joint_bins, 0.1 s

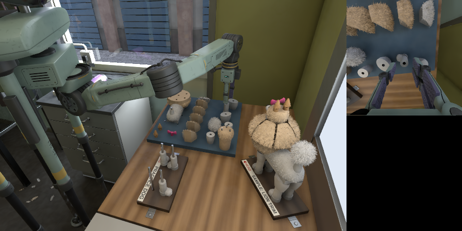R joints 28 107 -94 74 -73 91 -105, 825 100 110, 0 0 -100, 50 87 0, 41. Torso joints 619. Base. Camera 538 -744 631, 3 82 -57, 99 -9 -7

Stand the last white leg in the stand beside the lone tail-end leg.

129 125 126 130 126 125 127 87 128 128 128 128
